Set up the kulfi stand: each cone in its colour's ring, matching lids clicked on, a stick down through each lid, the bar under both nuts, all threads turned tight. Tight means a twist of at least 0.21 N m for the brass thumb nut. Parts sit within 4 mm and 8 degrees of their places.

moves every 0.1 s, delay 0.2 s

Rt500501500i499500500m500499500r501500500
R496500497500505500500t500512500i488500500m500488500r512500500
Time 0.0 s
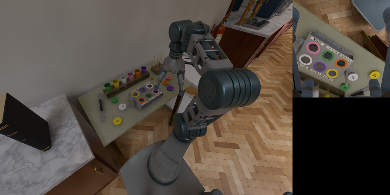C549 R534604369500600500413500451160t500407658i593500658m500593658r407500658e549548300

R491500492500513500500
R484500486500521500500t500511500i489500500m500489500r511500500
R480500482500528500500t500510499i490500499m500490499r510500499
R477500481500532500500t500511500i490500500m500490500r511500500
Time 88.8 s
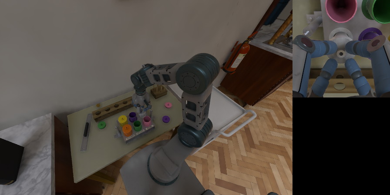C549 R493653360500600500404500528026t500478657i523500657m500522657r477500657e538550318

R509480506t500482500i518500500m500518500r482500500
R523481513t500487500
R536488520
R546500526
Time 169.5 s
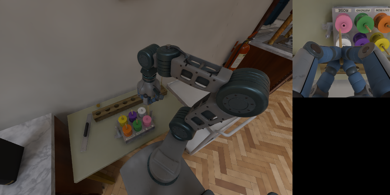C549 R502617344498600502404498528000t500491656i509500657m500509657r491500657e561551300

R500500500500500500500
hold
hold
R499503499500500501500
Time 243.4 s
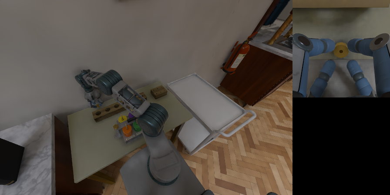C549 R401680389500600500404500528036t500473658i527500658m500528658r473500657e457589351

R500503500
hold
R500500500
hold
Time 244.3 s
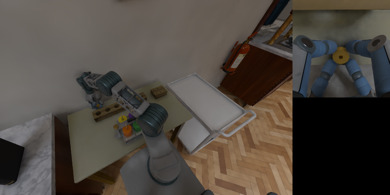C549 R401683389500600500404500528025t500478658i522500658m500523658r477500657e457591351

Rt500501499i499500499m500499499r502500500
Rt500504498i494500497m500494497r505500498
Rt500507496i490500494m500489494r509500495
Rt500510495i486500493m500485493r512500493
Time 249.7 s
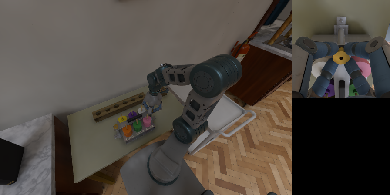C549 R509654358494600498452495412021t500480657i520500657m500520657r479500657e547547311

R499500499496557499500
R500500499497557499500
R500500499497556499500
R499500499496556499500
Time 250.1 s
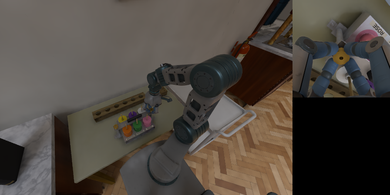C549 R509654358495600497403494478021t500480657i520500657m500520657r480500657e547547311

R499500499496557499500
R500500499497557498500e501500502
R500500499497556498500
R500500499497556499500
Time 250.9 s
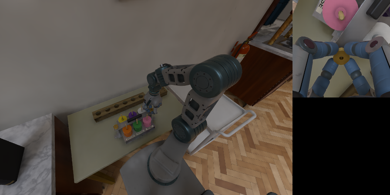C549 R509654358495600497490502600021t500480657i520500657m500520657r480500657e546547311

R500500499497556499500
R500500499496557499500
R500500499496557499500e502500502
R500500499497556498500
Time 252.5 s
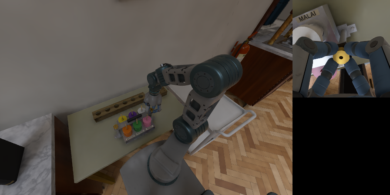C549 R509653358495600497581503441021t500480658i520500658m500520658r480500657e547547311

R500498499503443502500t500496500i503500499m500505500r495500500
R500500500503441502500i502500499r496500500
R500500500503441502500m500502500r498500500
R500500500503441502500
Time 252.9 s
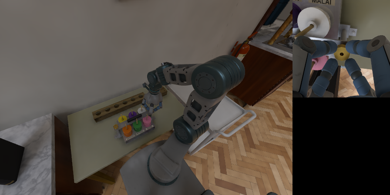C549 R509652358494600497600506504028t500476658i524500658m500524658r477500657e548547310

R500500500504441501500t500500499
R500500500504442502500
R500500500503442502500
R500500501503441501500
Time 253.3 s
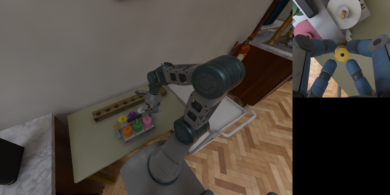C549 R509652358495600498560505580031t500475658i525500657m500525658r475500657e548547310

R500500501503441501500
R500500500503442502500
R500500500503442502500
R499500500503441502500
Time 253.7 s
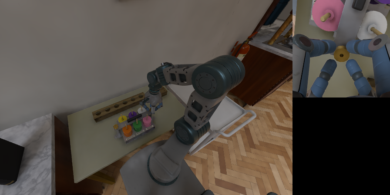C549 R510652358495600497477502597031t500475657i525500657m500525658r475500657e548547311

R499500500503441501500
R500500500504441501500
R500500500503441502500
R500500500503442502500
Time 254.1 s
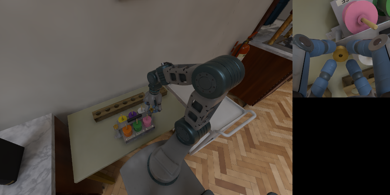C549 R509652358495600497410497544031t500475657i525500657m500525658r475500657e548547311

R500500500503442502500
R500500499504441502500
R500500500504441502500
R500500500503442501500
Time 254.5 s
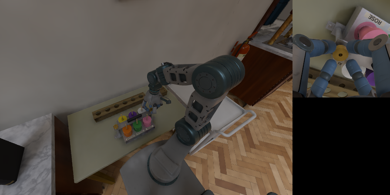C549 R509652358494600497409493459031t500475657i525500657m500525658r475500657e548547311

R500500500503442501500
R500500500503441502500
R500500500504441502500
R500500500504445502500
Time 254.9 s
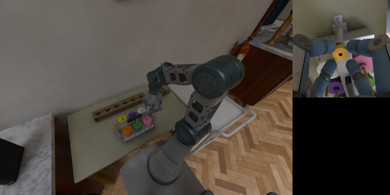C549 R509652358495600497474495404031t500475657i525500657m500525658r475500657e548547311

R500500500502466501500
R500500500500488500500
R500500500500498500500
hold
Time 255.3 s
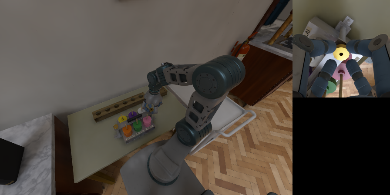C549 R509652358495600497536499407031t500475657i525500657m500525658r475500657e548547311

Rt500504500i495500500m500494499r505500500
R500502500
R500504500500504500500t500504500m500494500
R500503500499525499500t500499500i501500500m500495500r505500500
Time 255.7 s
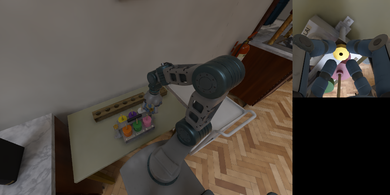C549 R509652358494600497537499407027t500477657i523500657m500523658r477500657e548547311

R500502500497547498500t500501499i497500499m500498499r502500499
R500501500497557498500t500505498i492500497m500494497r506500497
R501501500497559498500t500507497i489500495m500492495r509500495e502502500
R501500500497559499500
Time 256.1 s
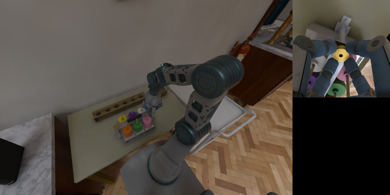C549 R509653358495600497491497400023t500477657i522500658m500520658r480500658e547547311

R501500499497559499500i491500496
R500500500496559498500
R501500499496559498500t500505498
R501500499496559498500
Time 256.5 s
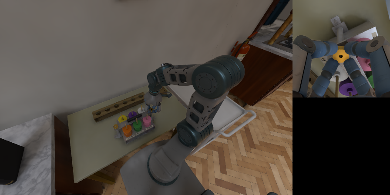C549 R509653358494600498417494444022t500479657i521500657m500519657r480500657e548547311

R501500499496558498500
R501500499496558498500
R501500498497559499500
R500500498497559499500
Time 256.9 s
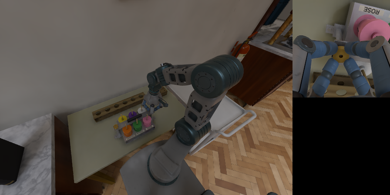C549 R509653358495600497404496528022t500479657i521500657m500520657r480500657e547547311

R500499498496559498500e502500501
R500500498496559498500
R500500498497559499500
R500500498496558499500
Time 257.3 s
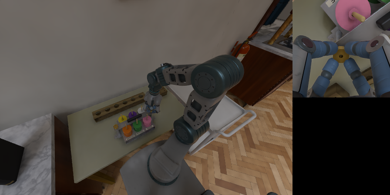C549 R509653358495600498461500592022t500479657i521500657m500520657r480500657e548548311

R500499498496558499500
R500500498496559499500
R499500498497559499500
R499499499497558498500
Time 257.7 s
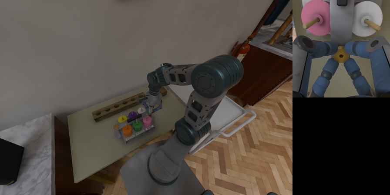C549 R509653358495600497546505589022t500479657i521500657m500520657r480500657e547547311

R499499499496558498500
R499500499497559499500
R499500499497559499500e502500500
R499499499497559499500
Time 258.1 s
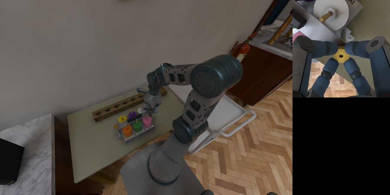C549 R510653358495600497598506521022t500479657i521500657m500520657r480500657e547547311

R499499499497555499500
R499500499498534499500
R500500499499512499500
hold
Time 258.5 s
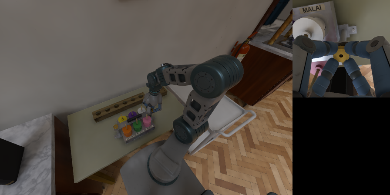C549 R509653358494600497582503443022t500479657i521500657m500520657r480500657e547547311

hold
R500497500t500504499i493500497m500494498r506500498
R499495500500496501500t500501499i498500499m500498499r502500499
R499496499501475501500t500499500i501500500m500501500r499500500
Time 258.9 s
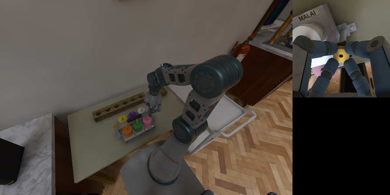C549 R509653358495600497580502440022t500479657i521500657m500520657r480500657e547547311

R500497499503453502500t500497500i502500500m500503500r497500500
R499499500503443502500
R499500501503442502500
R500501501503442502500
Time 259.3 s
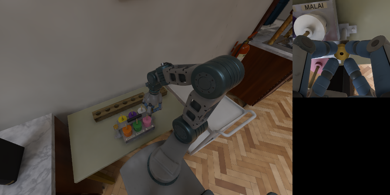C549 R509652358494600497598505482025t500477657i523500658m500521657r479500657e548547310

R501500500503441502500i501500500m500501500r498500500
R501500500504441502500m500501500
R500500500504441502500m500501500
R500500500503441501500t500499500i501500500m500501500
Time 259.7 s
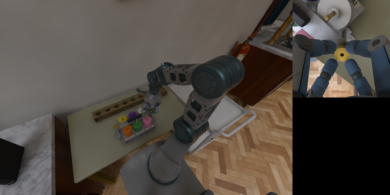C549 R509652358494600497576506564028t500476657i524500658m500523657r477500657e548547310

R500500500503441501500r499500501
R500500500503442502500m500501501
R500500500503442502500
R500500500503441501500m500501500
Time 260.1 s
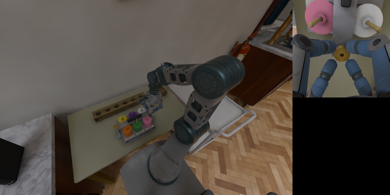C549 R509652358494600497499503600030t500475657i524500658m500524657r476500657e548547310

R499500500503441501500
R499500500503441502500
R500500500503441502500
R500500500504441502500
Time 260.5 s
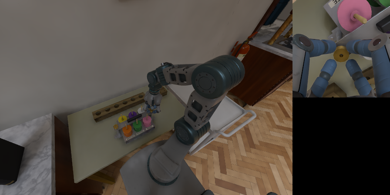C549 R509652358495600497422498563031t500475657i525500658m500525657r475500658e548547311

R500500500504441502500
R500500500503442502500
R500500500503442501500
R500500500503441501500
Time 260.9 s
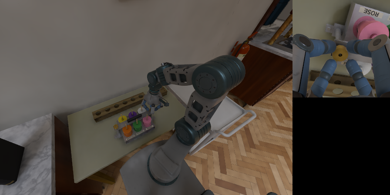C549 R509652358494600497402494480031t500475657i525500658m500525657r475500658e548547311

R500500500503441502500
R500500500503441502500
R500500500504441502500
R500499500504441502500
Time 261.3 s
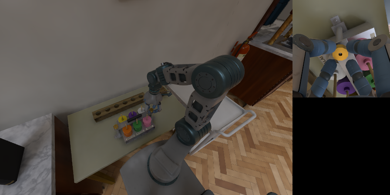C549 R509652358494600497453494412031t500475657i525500658m500525657r475500658e548547311

R500499500503446502500
R500500500502466501500
hold
R500500500500498500500
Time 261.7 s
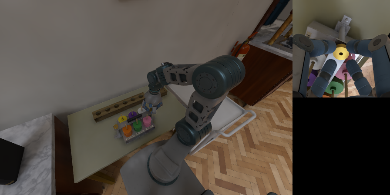C549 R509652358494600497532499405031t500475657i525500658m500525657r475500658e548547311

hold
hold
R500503500t500504501i495500500m500496501r506500500
R500505500500504500500
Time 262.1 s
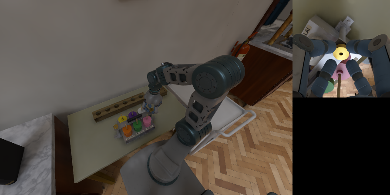C549 R509652358495600497537499407031t500475657i525500658m500525657r475500658e548547311

R500503500499525499500t500504500i495500500m500495500r506500500
R500501499498547498500t500499500i500500499m500494500r501500500
R500501499497557498500i500500499m500494499
R500500500497558499500t500503499i496500498m500498499r505500498e503502500
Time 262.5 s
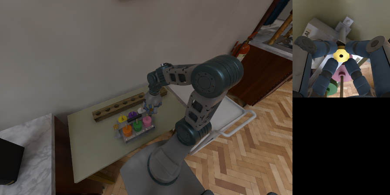C549 R509653358495600497512498401024t500478658i522500658m500521658r479500658e547547311

R500500500497559499500t500508497i491500497m500495497r510500496
R501500500497559498500t500509497i488500496m500492496r512500495
R500500500496559498500i490500496m500491495r513500494
R500500500496559498500
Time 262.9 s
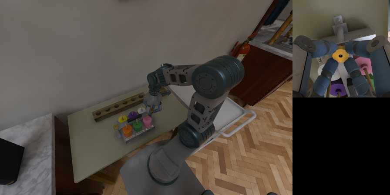C549 R509653358494600498432495427022t500478658i520500657m500520658r479500658e548548312

R501500499497559499500
R501500499497559498500
R501500499496559498500
R501500499496559499500
